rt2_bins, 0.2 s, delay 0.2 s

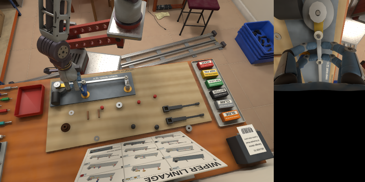R 103 -476 844, 0 0 -100, -29 96 0, 9, tips 18 -13 130, 18 12 130, -18 12 130, -18 -13 130. Base. Camera 405 -814 1508, 0 46 -89, 99 11 5

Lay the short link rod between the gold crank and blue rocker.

0 128 128 128 128 128 128 229 128 126 128 128 130 128 128 130 128 128 126 128 128 128 128
